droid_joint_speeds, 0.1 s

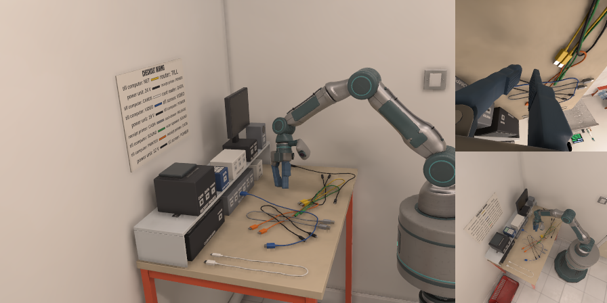R joints 2 38 87 26 65 -83, 613 80 886, -12 40 -91, -91 31 26, 19. Torso joints 79. Base. Camera 8 1621 1594, 46 -83 -31, -88 -46 -8

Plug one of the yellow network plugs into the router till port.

[-0.02, -0.28, 0.45, -0.06, -0.52, 0.83, 1.00, 0.000, 0.000, 0.000, 0.00]
